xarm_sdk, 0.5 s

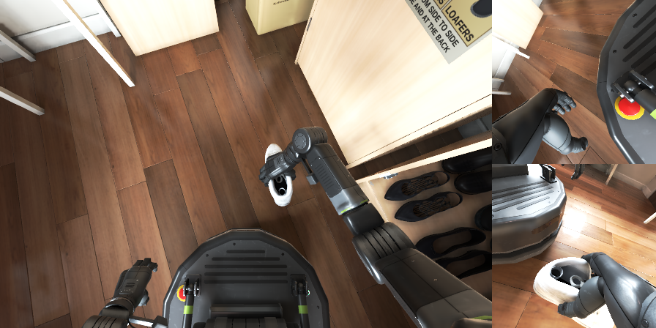R 431 -121 126, -21 -24 -95, -20 96 -20, 75, tips 18 4 125, 20 94 125, 4 94 125, -13 93 122, -27 89 109. L 112 288 169, -33 12 -94, -94 1 33, 63, tips 15 -8 124, 21 -86 125, 4 -86 125, -13 -86 122, -27 -88 110. Base. Head 0 46. Camera 310 2 870, 23 0 -97, 0 -100 0
right.set_servo_cartesian([431.0, -120.8, 125.7, -168.2, -14.6, -171.1])
right.set_gripper_position(664)
right.move_thumb(17.7, 3.7, 124.7)
right.move_index(20.4, 93.7, 125.1)
right.move_middle(3.8, 93.6, 125.4)
right.move_ring(-12.9, 93.0, 121.8)
right.move_little(-27.4, 88.7, 109.4)
left.set_servo_cartesian([111.8, 288.1, 168.9, 160.6, 6.0, -92.8])
left.set_gripper_position(558)
left.move_thumb(15.1, -8.0, 124.3)
left.move_index(21.0, -86.0, 125.2)
left.move_middle(3.8, -86.1, 125.1)
left.move_ring(-12.6, -86.5, 121.8)
left.move_little(-27.2, -88.1, 109.5)
base.move(0.0, 0.0, 0.0)
head.move(-0.1, 46.1)

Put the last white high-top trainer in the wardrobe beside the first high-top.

right.set_servo_cartesian([431.5, -121.0, 125.4, -168.2, -14.4, -171.0])
right.set_gripper_position(535)
right.move_thumb(18.3, 46.6, 117.2)
right.move_index(20.5, 70.3, 125.2)
right.move_middle(3.9, 77.7, 124.3)
right.move_ring(-12.6, 89.0, 121.9)
right.move_little(-27.4, 88.1, 109.7)
left.set_servo_cartesian([112.6, 287.6, 169.2, 160.4, 6.1, -92.8])
left.set_gripper_position(561)
left.move_thumb(15.3, -7.8, 124.3)
left.move_index(20.9, -86.0, 125.1)
left.move_middle(3.8, -85.5, 125.1)
left.move_little(-27.8, -90.5, 108.7)
base.move(-2.1, 2.1, -0.2)
head.move(-0.1, 46.0)
